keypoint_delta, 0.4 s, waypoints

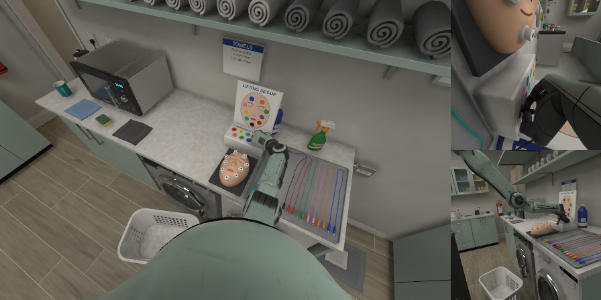R 218 823 716, 35 57 74, -89 -4 46, 0, tips 19 44 128, 25 67 132, 8 54 76, -14 52 67. Base. Camera 909, 0 80 61, 100 0 0

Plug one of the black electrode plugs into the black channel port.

R500497497504502498496501502t506522486i505476482m500500501r500499501 B500500500
